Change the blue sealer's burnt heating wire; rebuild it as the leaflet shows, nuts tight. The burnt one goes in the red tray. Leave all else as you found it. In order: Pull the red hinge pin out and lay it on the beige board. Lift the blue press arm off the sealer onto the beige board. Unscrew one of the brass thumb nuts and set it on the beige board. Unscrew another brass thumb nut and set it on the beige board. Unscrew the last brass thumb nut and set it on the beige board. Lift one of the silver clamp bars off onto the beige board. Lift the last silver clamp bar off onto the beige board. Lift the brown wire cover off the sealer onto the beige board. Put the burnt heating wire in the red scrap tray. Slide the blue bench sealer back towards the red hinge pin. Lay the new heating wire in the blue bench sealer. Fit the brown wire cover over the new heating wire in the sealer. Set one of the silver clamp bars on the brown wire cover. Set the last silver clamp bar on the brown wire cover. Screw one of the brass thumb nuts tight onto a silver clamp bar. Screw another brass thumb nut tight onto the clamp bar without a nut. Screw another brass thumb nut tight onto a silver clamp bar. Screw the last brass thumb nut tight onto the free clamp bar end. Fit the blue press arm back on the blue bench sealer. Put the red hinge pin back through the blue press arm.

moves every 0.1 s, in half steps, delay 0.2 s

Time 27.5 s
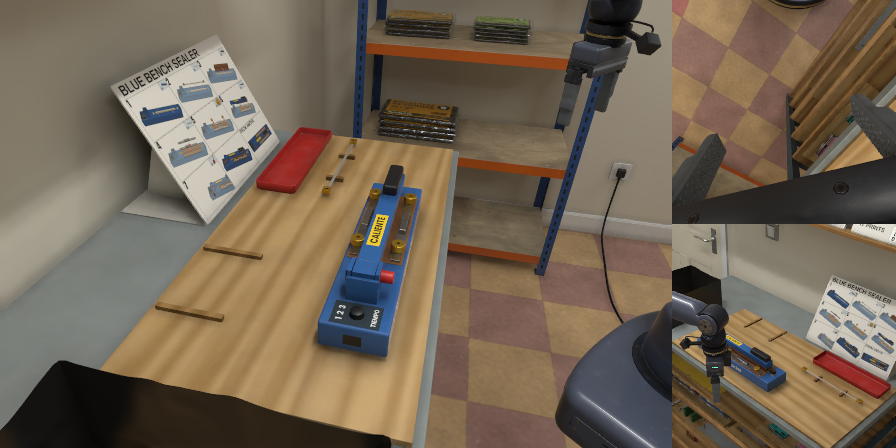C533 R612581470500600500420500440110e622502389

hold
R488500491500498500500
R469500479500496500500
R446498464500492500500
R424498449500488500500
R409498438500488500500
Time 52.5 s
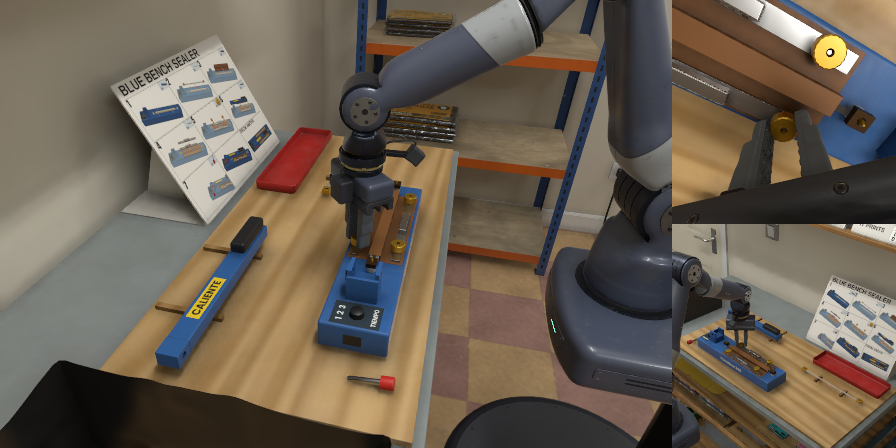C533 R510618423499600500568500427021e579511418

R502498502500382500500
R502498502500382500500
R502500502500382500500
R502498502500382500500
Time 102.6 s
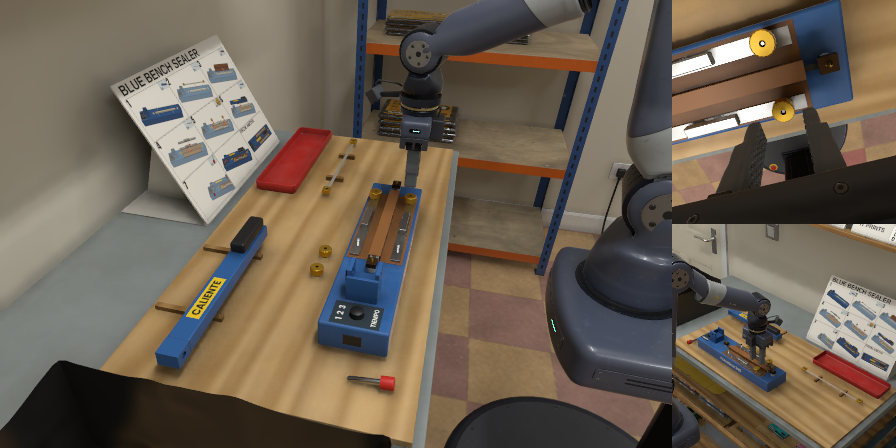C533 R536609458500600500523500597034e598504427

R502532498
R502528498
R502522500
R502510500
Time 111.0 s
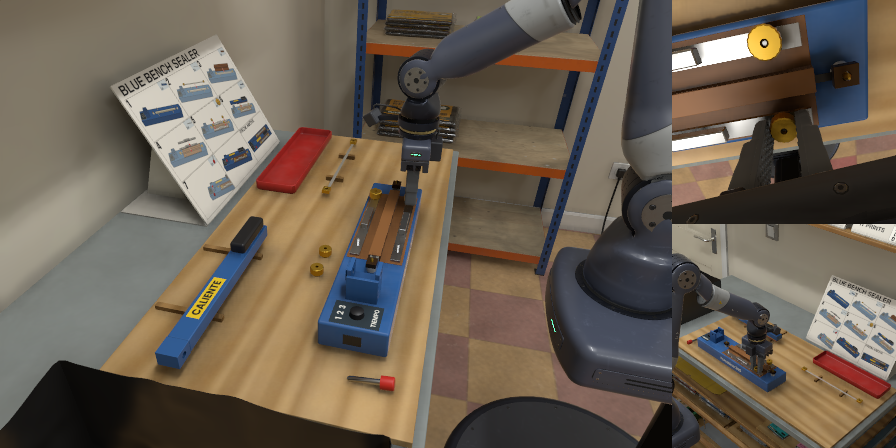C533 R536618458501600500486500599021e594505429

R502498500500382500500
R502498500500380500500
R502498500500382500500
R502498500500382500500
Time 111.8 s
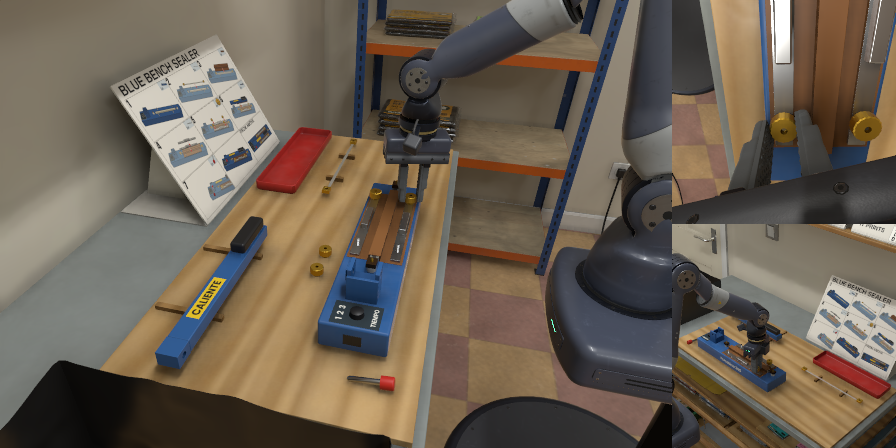C533 R536618458500600500407500464021e594505429

R502498500500382500500
R502498500500382500500
R502498500500384500500
R502498500500382500500
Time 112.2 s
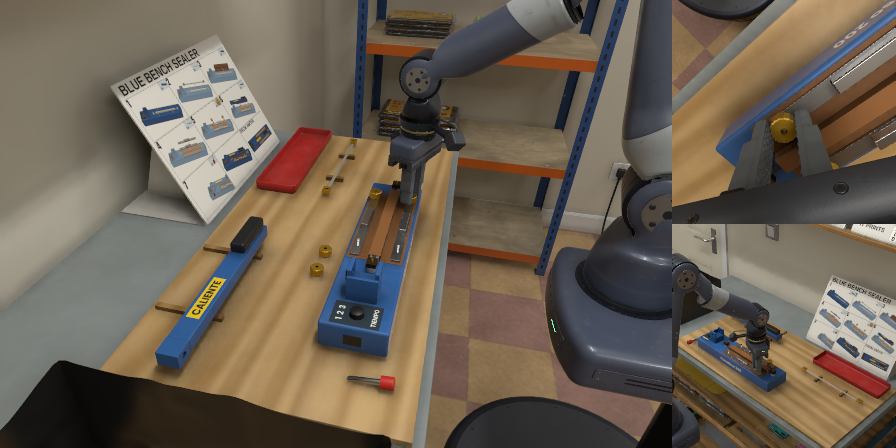C533 R536618458500600500459500409021e594505429

R502498500500382500500
R502498500500382500500
R502498500500382500500
R502498500500382500500
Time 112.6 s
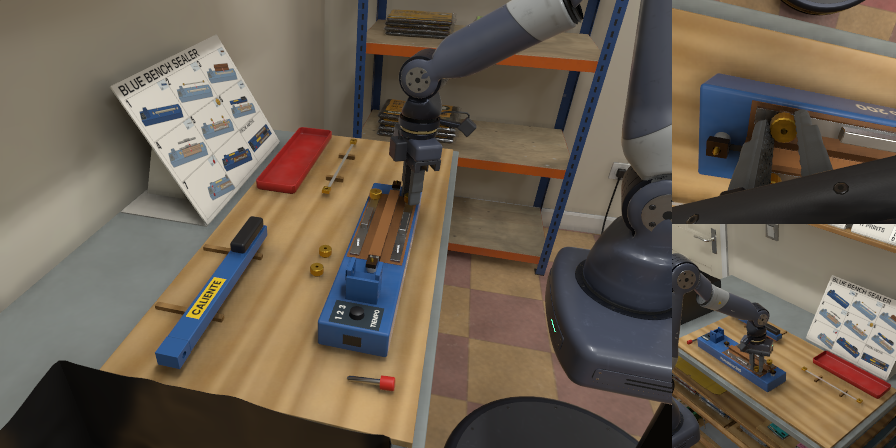C533 R536618458500600500546500411021e594505429

R502498500500382500500
R502498500500382500500
R502498500500384500500
R502498500500382500500
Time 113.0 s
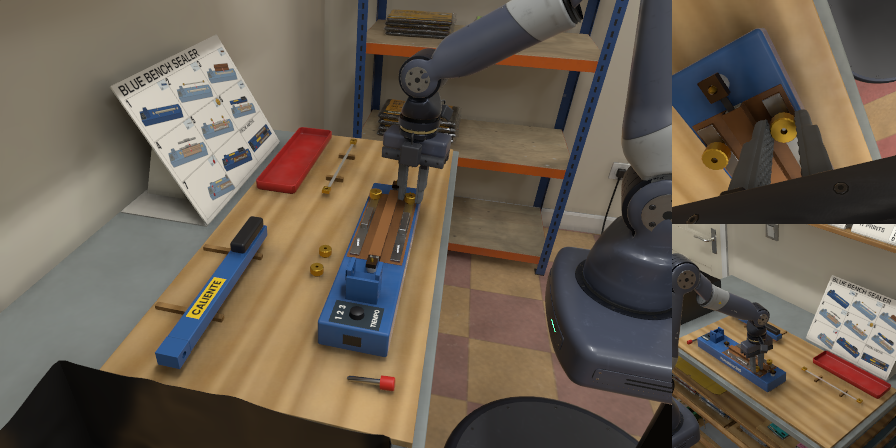C533 R536618458500600500600500492021e594505429

R502498500500382500500
R502498500500384500500
R502498500500408500500
R502498500500456500500
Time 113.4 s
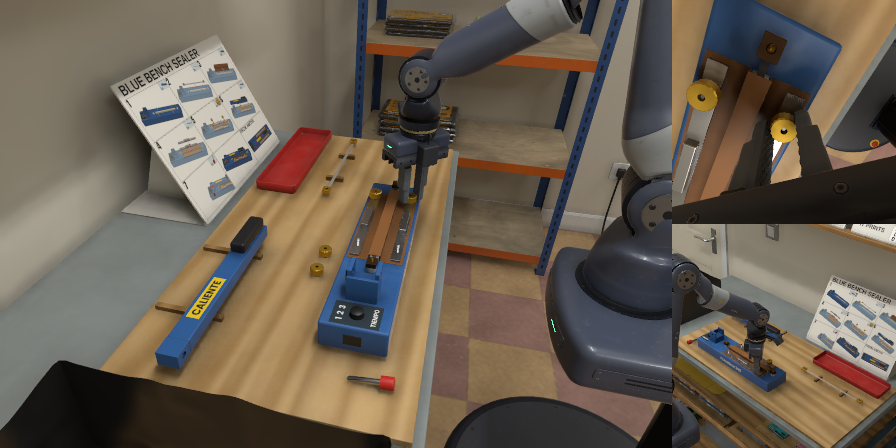C533 R536618458500600500576500564021e594505429

hold
hold
R502498500500500500510
hold
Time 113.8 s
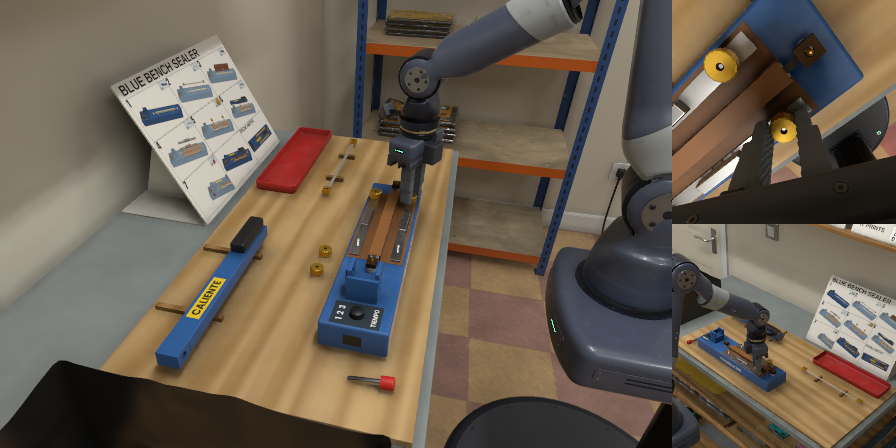C533 R536618458500600500563500578021e594505429

hold
hold
R500500500500508500500
R500496500500550500500
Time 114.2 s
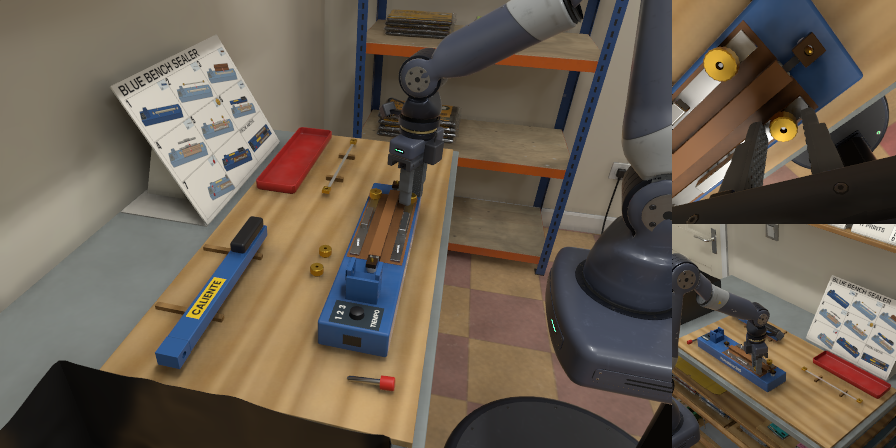C533 R536617457500600500563500578031e594505429

R502490500500594500500
R502492500500614500500
R500498502500618500500
R500500502500618500500
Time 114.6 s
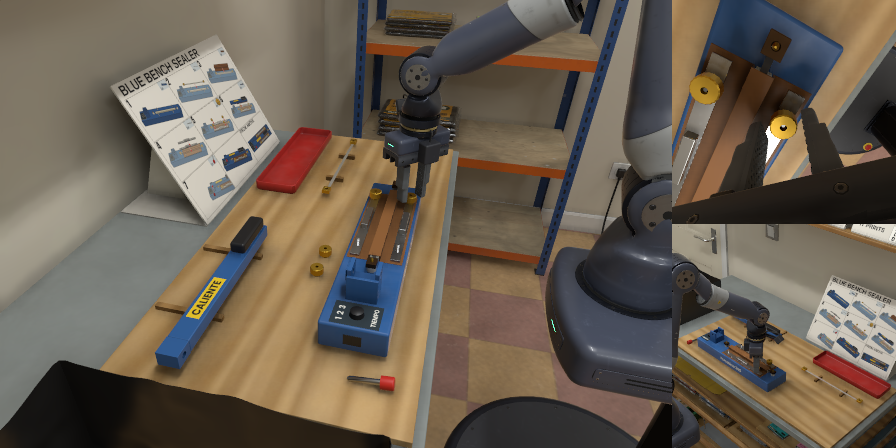C533 R536616457500600500598500519031e595505429

R500498500500618500500
R502498500500616500500
R502500500500618500500
R502500500500618500500
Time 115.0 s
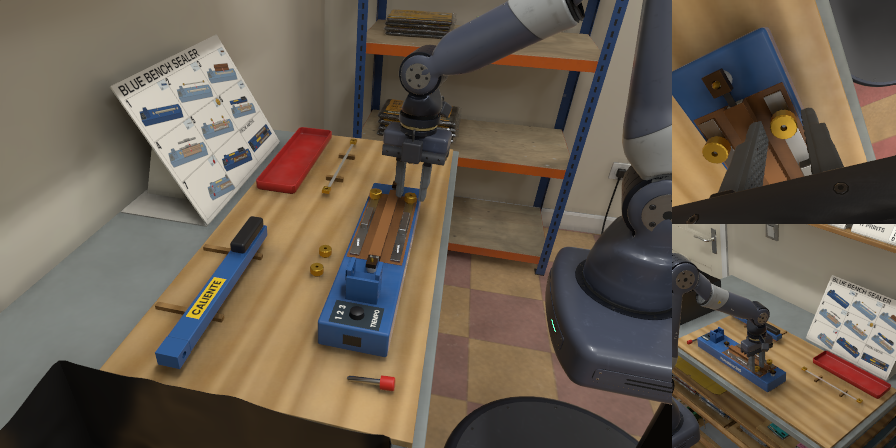C533 R536616458500600500583500444031e595505429

R500500500500618500500
R500500500500618500500
R500500500500618500500
R502498500500618500500
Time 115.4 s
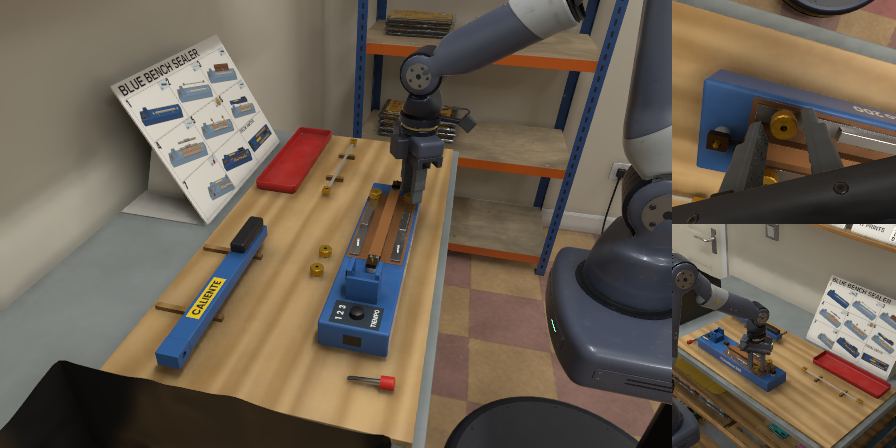C533 R536616458500600500508500400031e595505429

R502498500500616500500
R502500500500620500500
R500500500500620500500
R500500502500616500500
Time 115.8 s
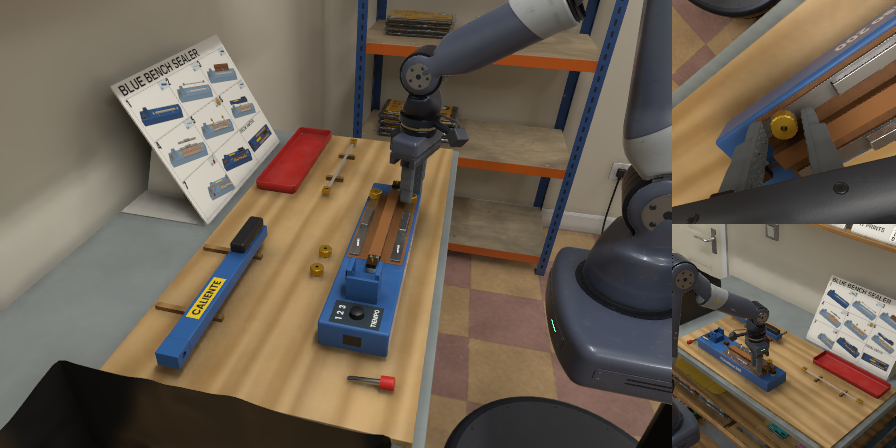C533 R536616457500600501426500432031e595505429

R502498502500618500500
R502498500500618500500
R502498500500618500500
R500500500500616500500
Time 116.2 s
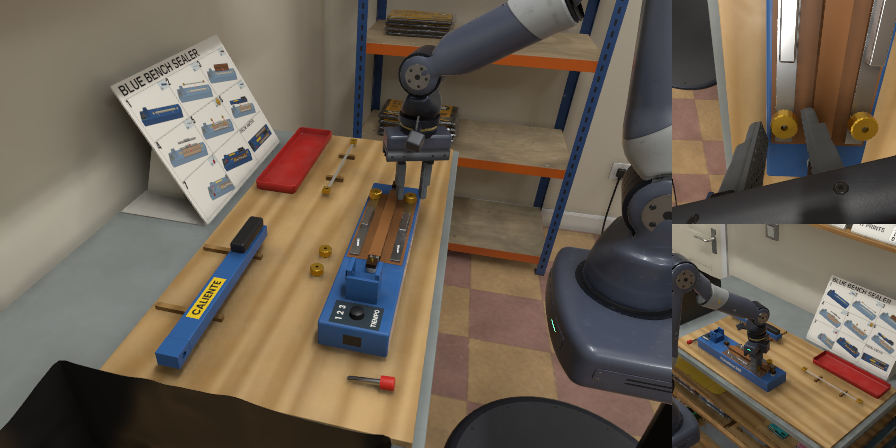C533 R536616458500600500401500515031e595505429

R500500500500618500500
R502500500500618500500
R502500500502618500500
R500504500502616500500
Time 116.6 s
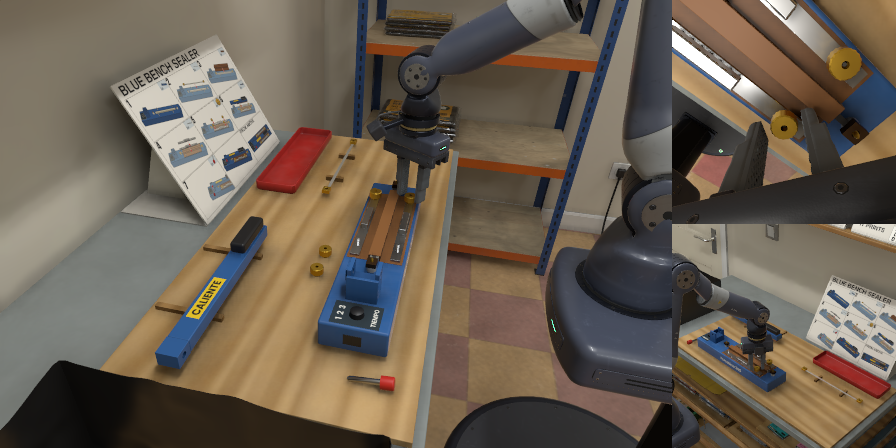C533 R536616458501600500450501587031e595505429

R500508500500610500480
R502506500500568500500
hold
R502498500500504502500
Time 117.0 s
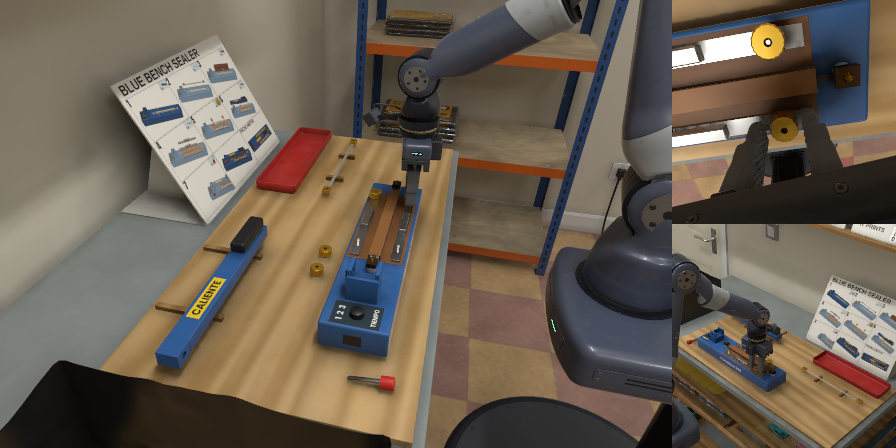C533 R536618458501600500522500598022e594505429

R502498500500492500500
R502498500500450500500
R502498500500406500500
R502498500500386500500
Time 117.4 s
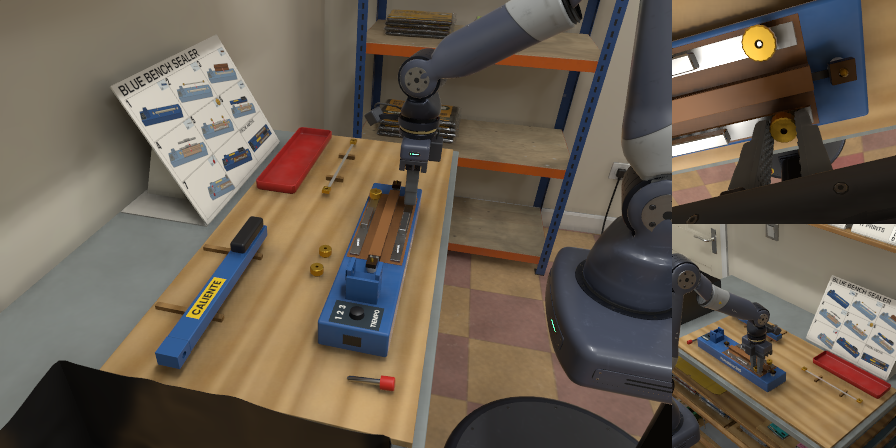C533 R536618458500600500507500600021e594505429

R502498500500382500500
R502498500500382500500
R502498500498380500500
R502498500498384500500
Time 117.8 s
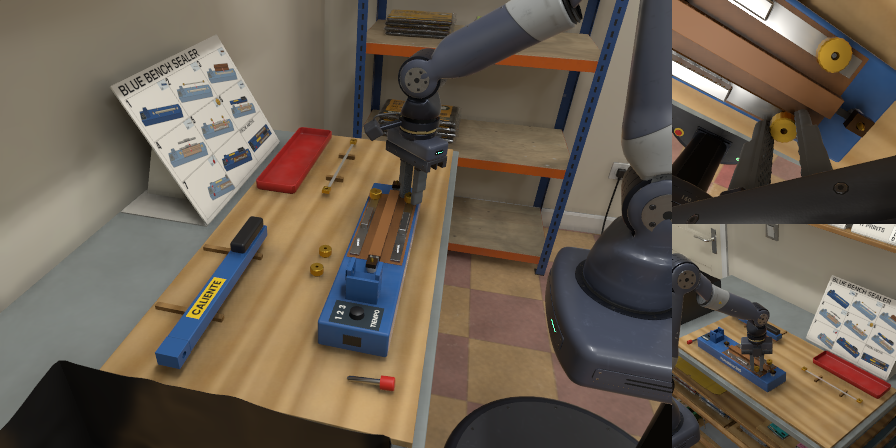C533 R536618458500600501427500568021e594505429

R502498500500384500500
R502498500500382500500
R502498500498382500500
R502498500498382500500
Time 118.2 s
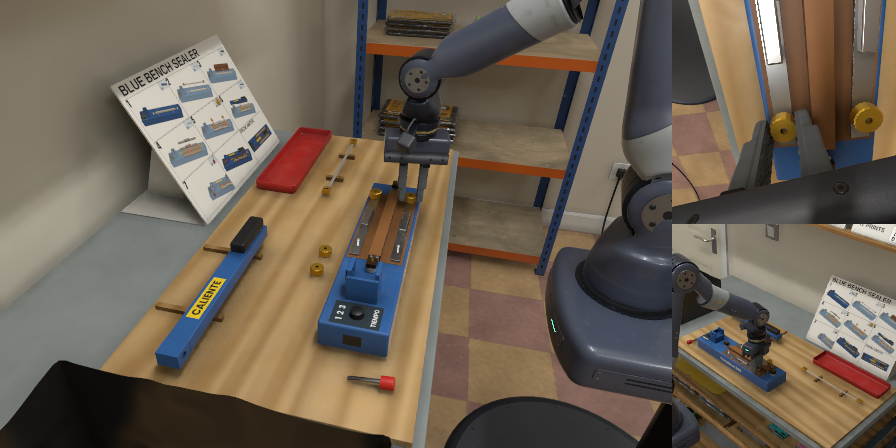C533 R536618458500600501401500486021e594505429

R502498500500382500500
R502498500500382500500
R502498500500384500500
R502498500500382500500
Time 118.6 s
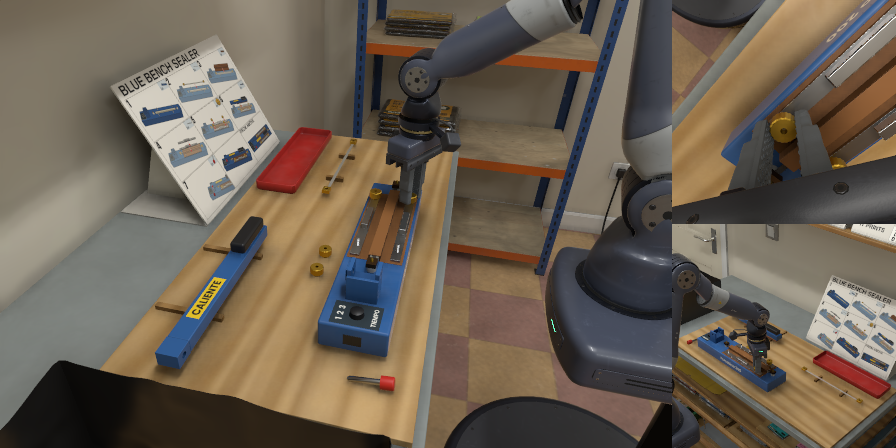C533 R536617458500600500449500414021e594505429

R502498500498380500500
R502498500498382500500
R502498500500382500500
R502498500500382500500
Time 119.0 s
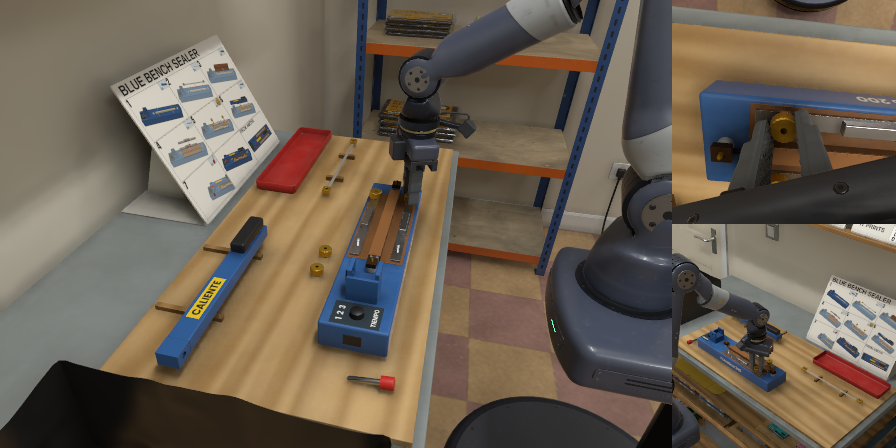C533 R536617458500600500545500411021e594505429

R502498500500380500500
R502498500500382500500
R502498500498382500500
R502498500498382500500
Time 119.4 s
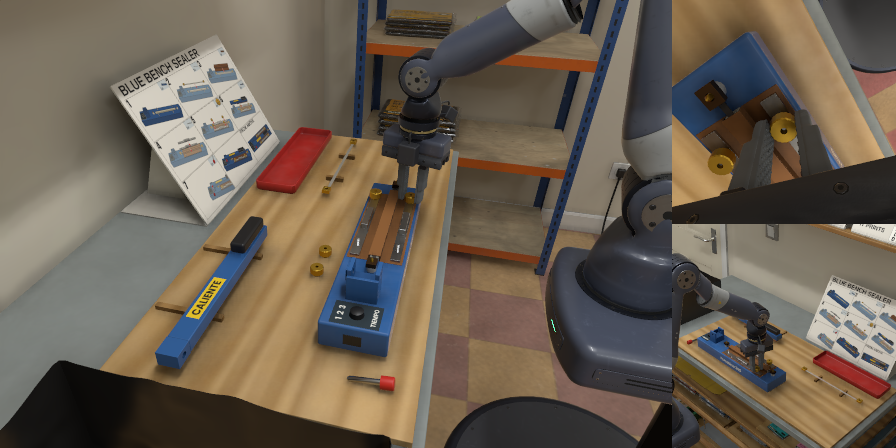C533 R536617457500600500595500470021e594505429

R502498500500382500500
R502498500500382500500
R502498500500390500500
R502498500500432500500
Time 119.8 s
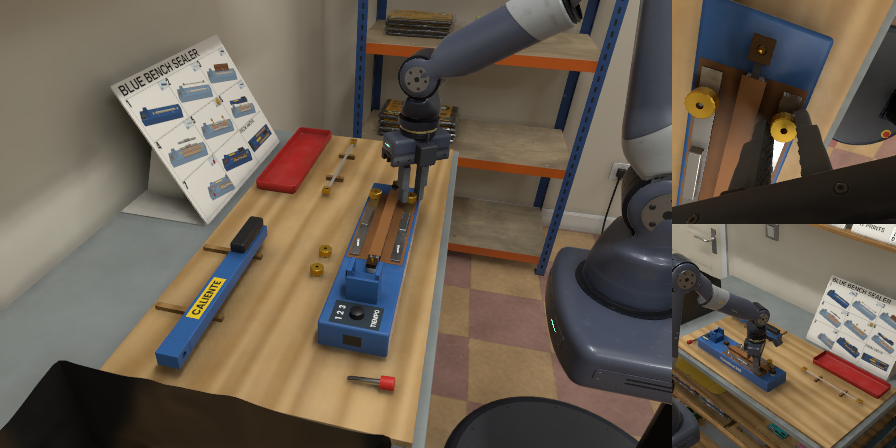C533 R536617457500600500583500556021e594505429

R502498500500476500500
hold
hold
R502498500500500500510
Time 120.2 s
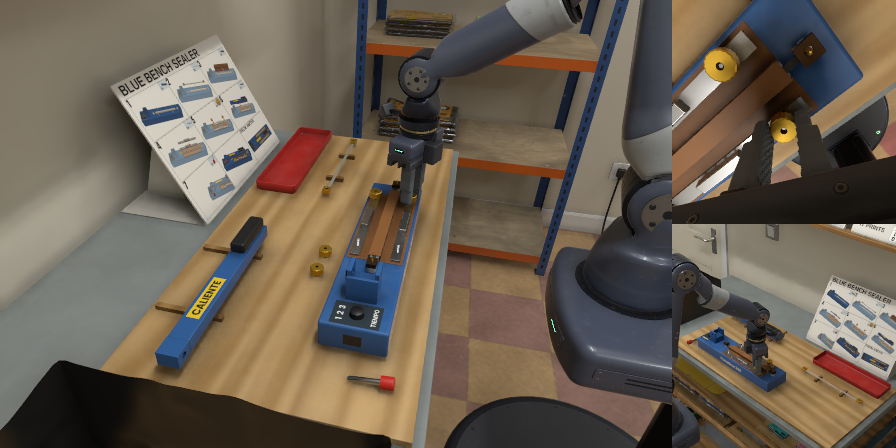C533 R536617458500600500562500578021e594505429

hold
hold
hold
R500498500500510500500
R500494500500550500500
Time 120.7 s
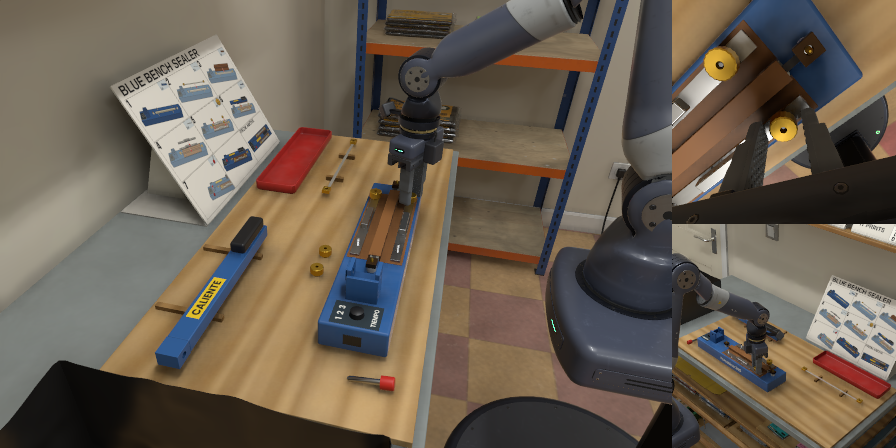C533 R536617457500600500562500578031e594505429

R500492500500594500500
R502494502500614500500
R502498502500618500500
R500498500500616500500
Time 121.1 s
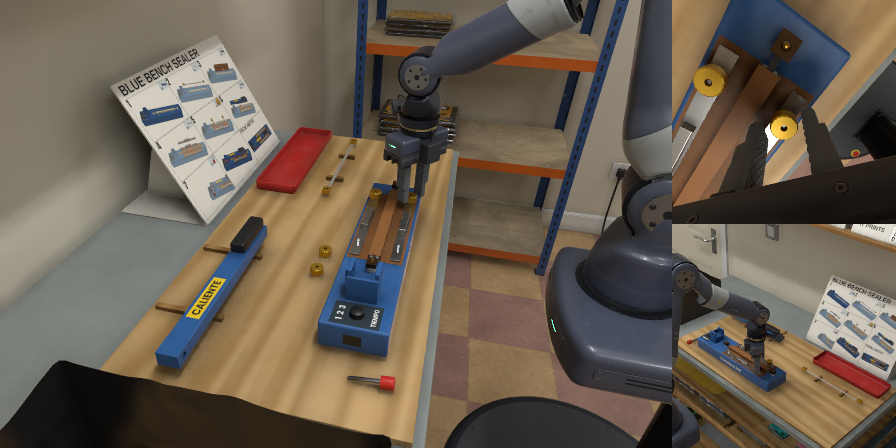C533 R536616458500600500596500529031e595505429

R500498500500616500500
R502500500500618500500
R502500500500618500500
R500500500500616498500
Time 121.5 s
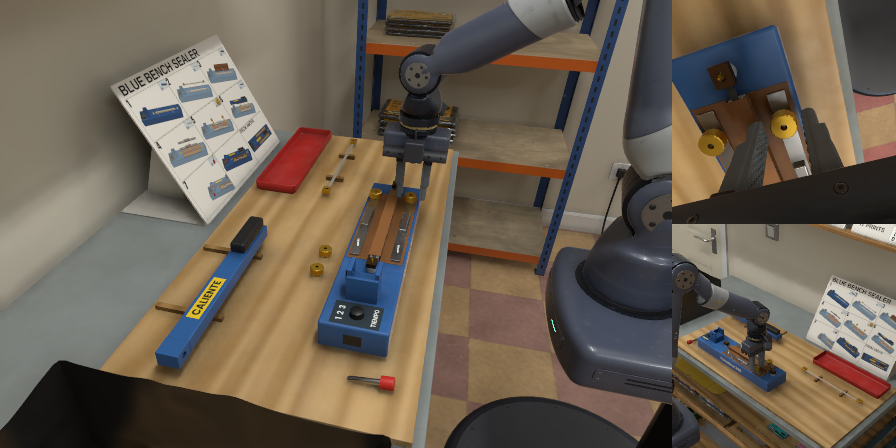C533 R536616457500600500583500444031e595505429

R500500500500618498500
R502504500500618500500
R502508500500610500480
R502506502500568500500
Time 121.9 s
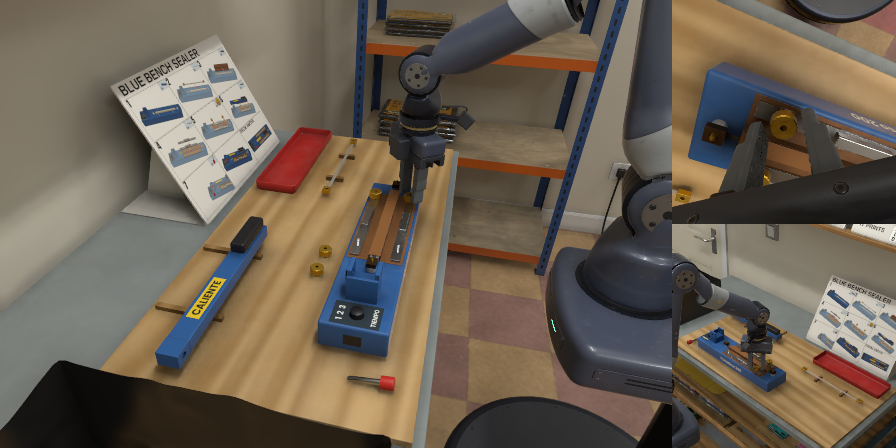C533 R536616457500600500519500402031e595505429

R500502502500526500500
hold
R502498500500490500500
R502498500500448500500
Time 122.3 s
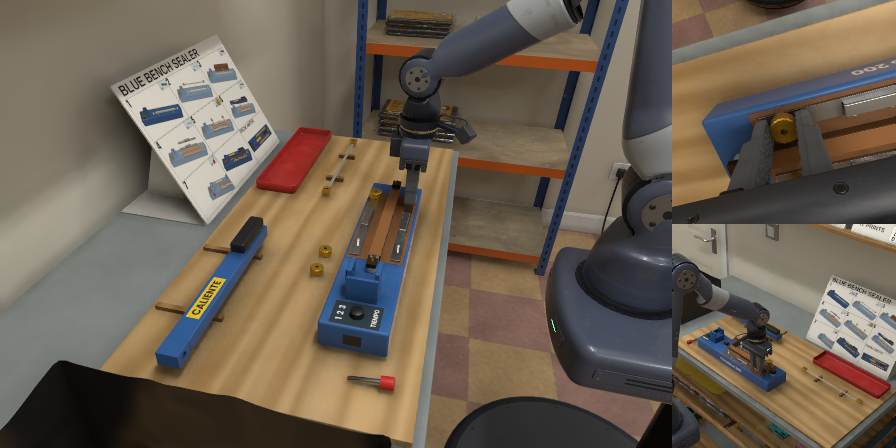C533 R536617458500600500477500403021e594505429

R502498500500406500500
R502498500500386500500
R502498500500384500500
R502498500500382500500
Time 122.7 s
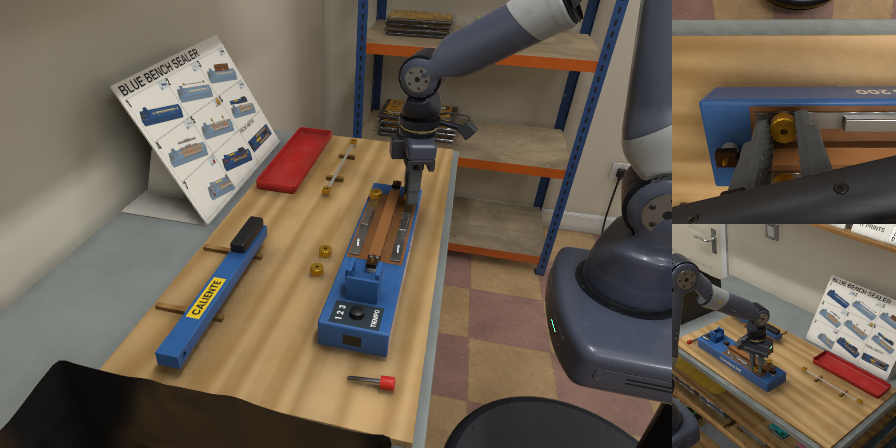C533 R536617458500600500536500407021e594505429

R502498500500382500500
R502498500500384500500
R502498500498384500500
R502498500498382500500
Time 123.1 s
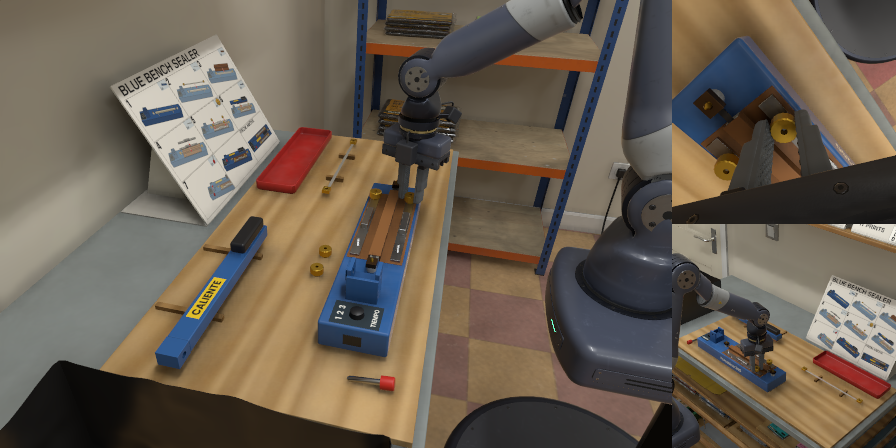C533 R536617458500600500591500459021e594505429

R502500500500380502500
R502500500500382502500
R502498500500390500500
R502494500500432500500
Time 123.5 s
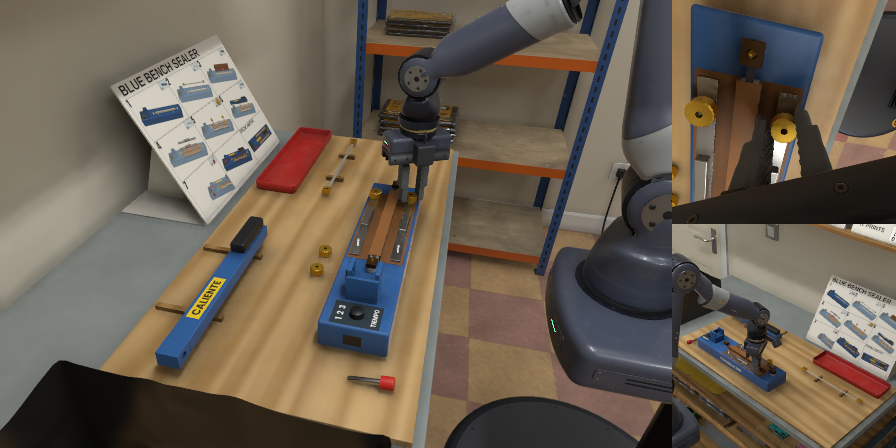C533 R536617458500600500589500546021e594505429

R502490500500476500500
hold
hold
hold
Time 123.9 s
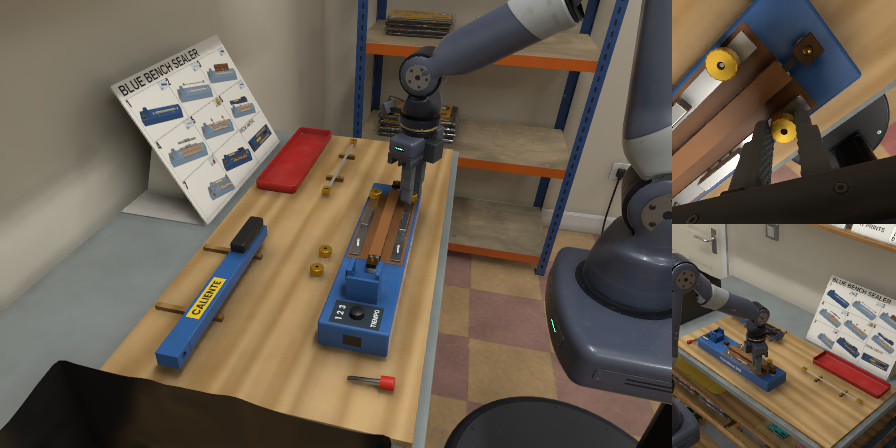C533 R536616458500600500563500578021e595505429

R498480500500514500500
R492462504500532500500
R477468513500564500500
R459484520500592500500
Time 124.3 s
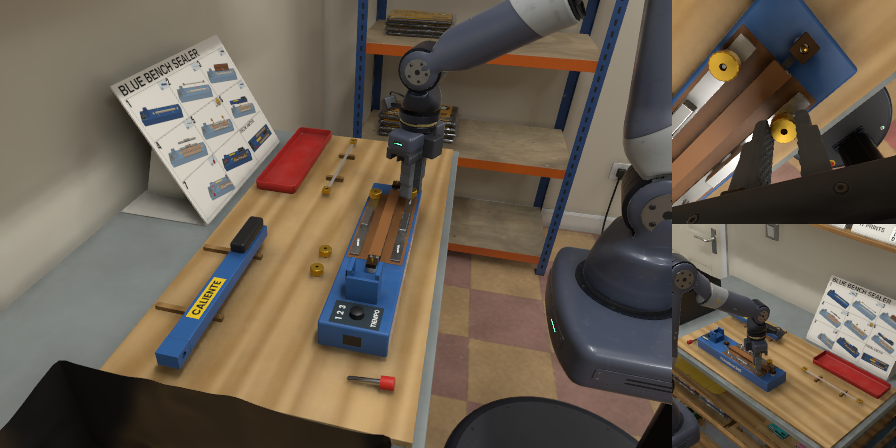C533 R535611458500600500576500565021e597504428

R449496524500604500500
R447500524500608500500
R449502524500608500500
R449506526500608500500
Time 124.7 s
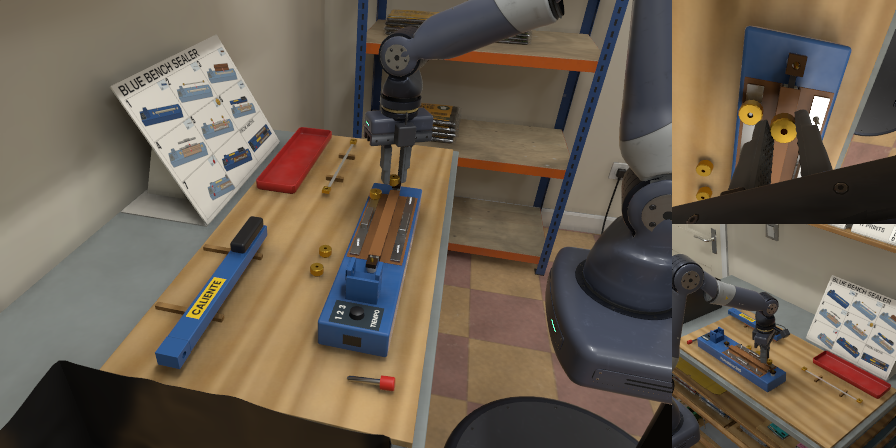C533 R525610463500600500600500502021e589507431

R449512524500608500500
R451518524500608500500
R457524522502606500500
R463534520502608500500
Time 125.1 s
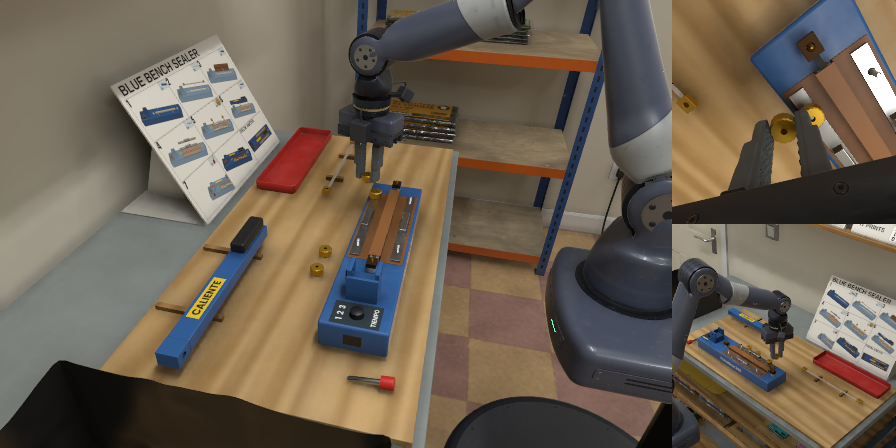C533 R513613468500600499570499429021e579513436

R471544513500608502500
R480550509500604502500
R490552504500598500500
R498550502500586500500
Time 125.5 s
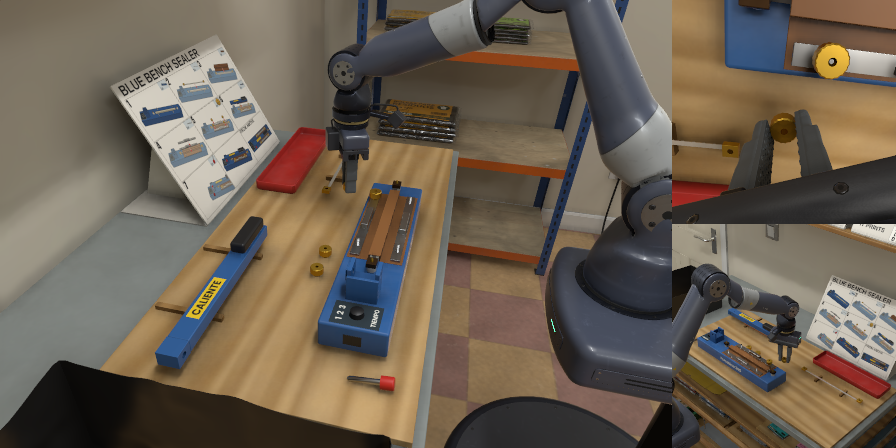C533 R507622472500600500497500400021e571520440

R502540500502552500500
R504528500502518502500
R502514500
R502504500
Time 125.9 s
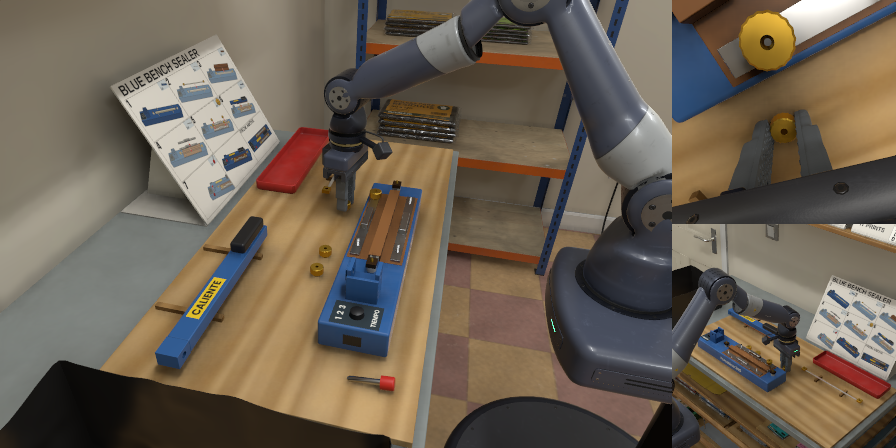C533 R506632472500600500456500410021e567523442

hold
hold
R502502500500498500513
R502500500
hold
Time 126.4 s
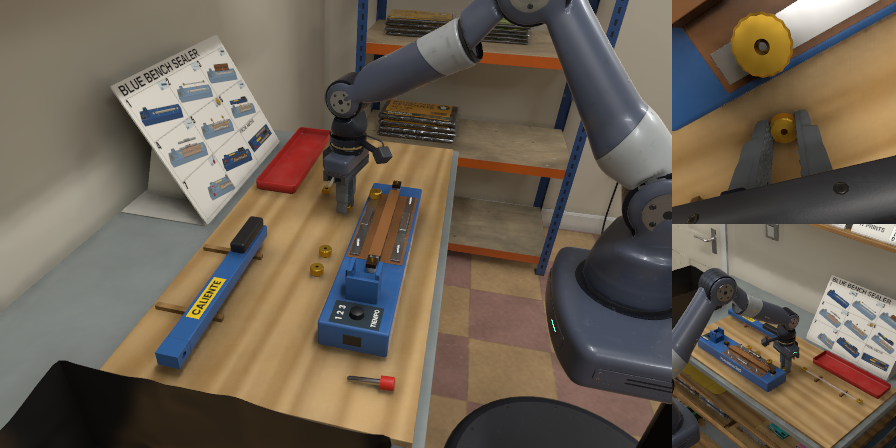C533 R506632472499600500456500410027e567523442

hold
hold
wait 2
R502482500500504500500
R502466500500514500500
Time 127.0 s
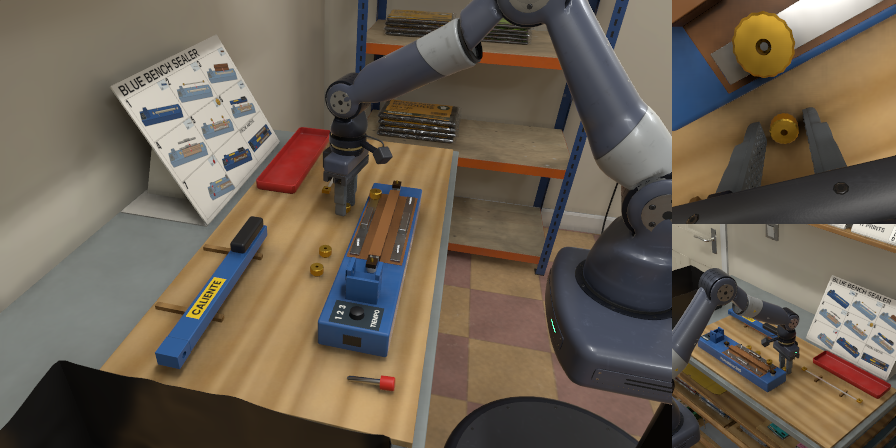C533 R506632472499600500457500410034e567523442

R502460500500548500500
R502464500500584500500
R504466498500602500500
R506468498500602500500
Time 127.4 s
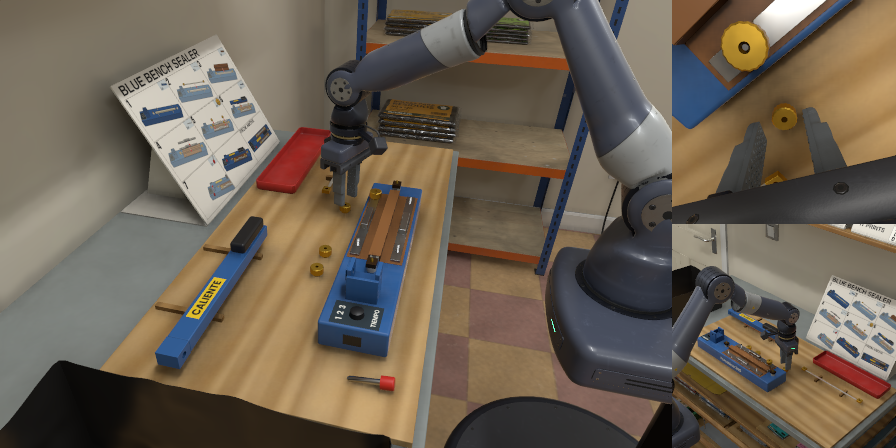C533 R506624472500600501422500438034e570521440

R508468496498604500500
R510468494500604500500
R512470491500604500500
R514472489500604500500
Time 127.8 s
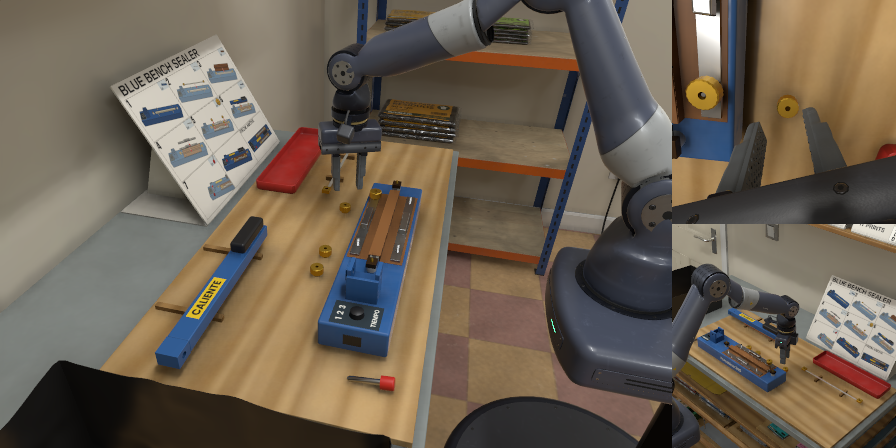C533 R507618471500600500400500502034e573518439

R518474489500606500500
R521476487500604500500
R523478485500602500500
R523482485500604500500
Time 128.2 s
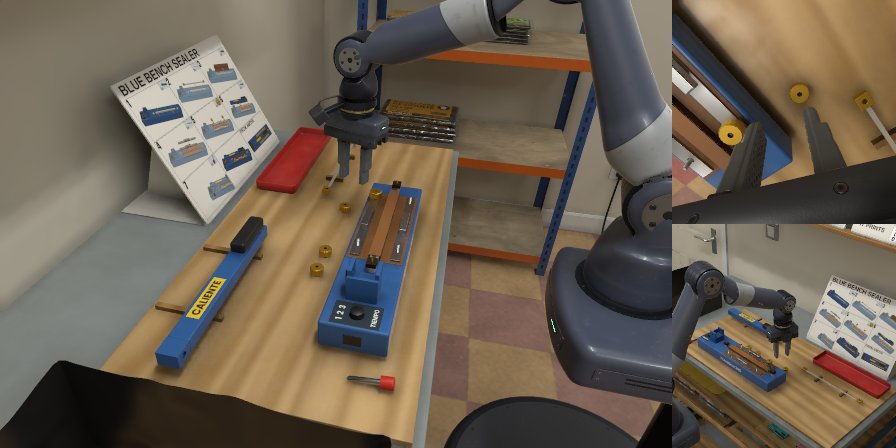C533 R511612468500600500432500573034e578514436

R525486483500604500500
R525488483500598500500
R527490483500570500500
R527492483500536500500
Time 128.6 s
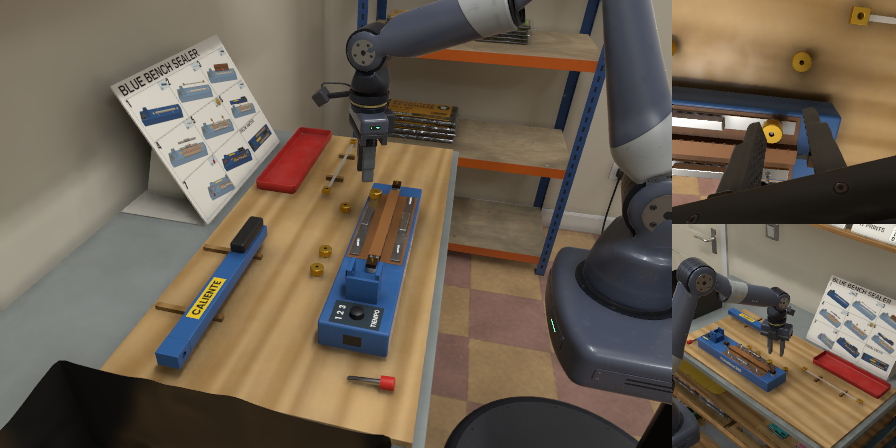C533 R516609465500600500503500600034e583510433

R518494489500514500500
R506498496
hold
hold
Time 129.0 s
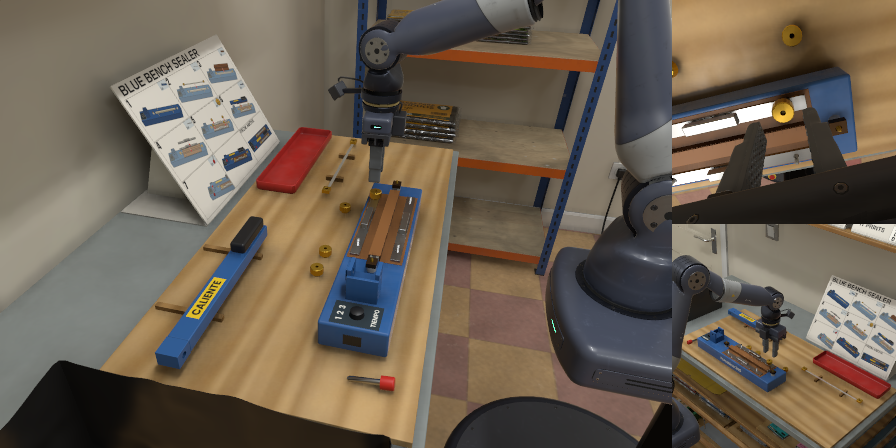C533 R519608462500600500520500598034e587509431

R502514500
R504530500
R504534500
R502532500
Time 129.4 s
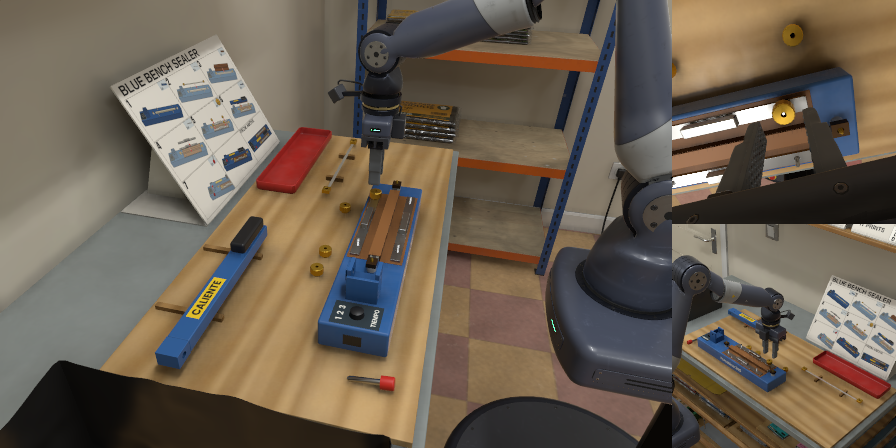C533 R520611462500600500519500598034e585509432

R502528500
R504522498
hold
R502502500
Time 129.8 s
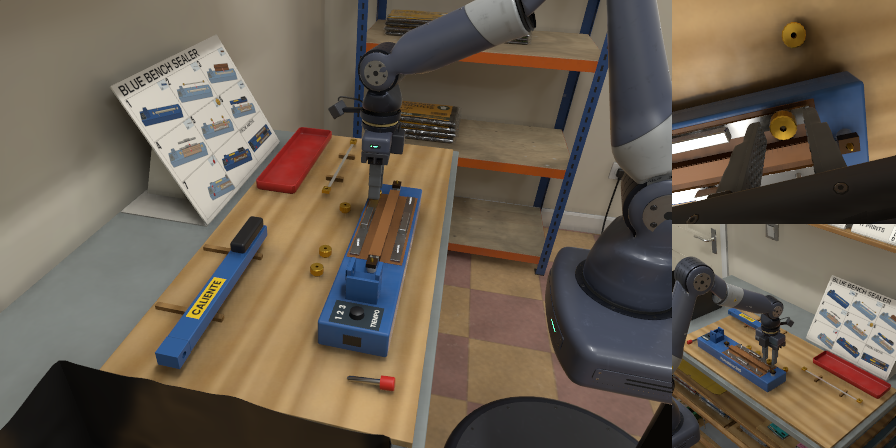C533 R520617462500600500519500598034e583511433

hold
R500500500500500500478
hold
hold
hold
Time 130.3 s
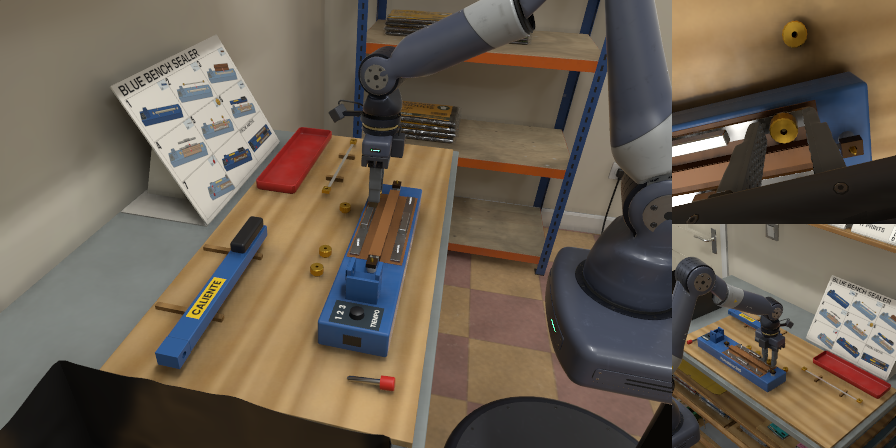C533 R520618462500600500519500598024e582511433

hold
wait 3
R502498500500450500500
R502498500500400500500
R502498502500384500500
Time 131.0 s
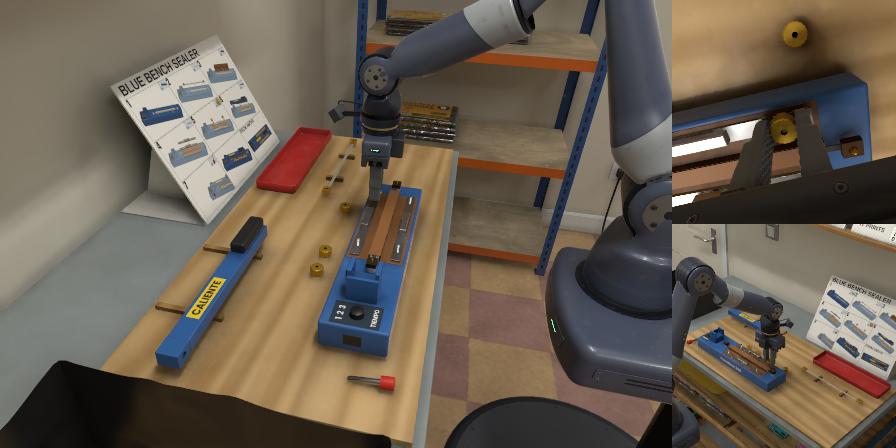C533 R520618462500600500514500599021e582511433

R502498502500384500500
R502498502500384500500
R502498502500382500500
R502498502500380500500
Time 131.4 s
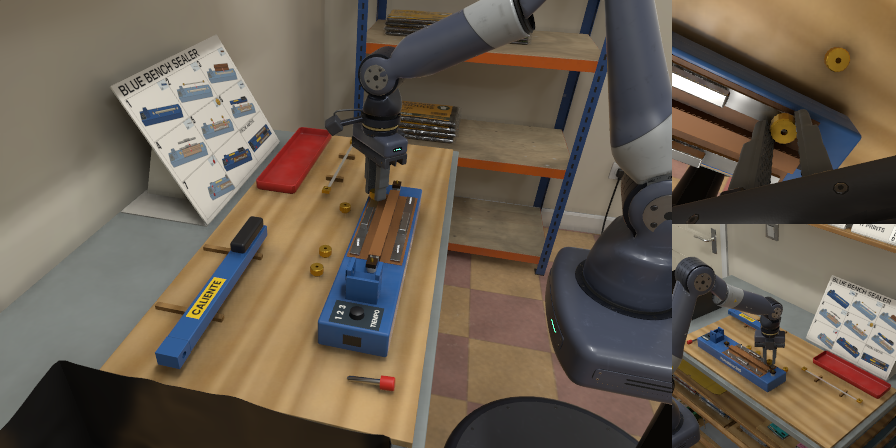C533 R520618462500600500433500575021e583511433

R502498502500382500500
R502498502500382500500
R502498502500384500500
R500498502500384500500
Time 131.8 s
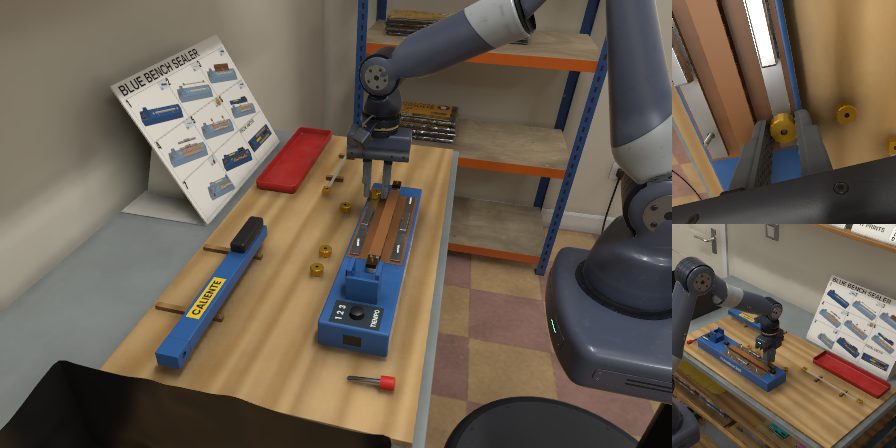C533 R520618462500600501402500483021e583511433

R500498502500382500500
R500498502500382500500
R500498502500384500500
R500498502500382500500
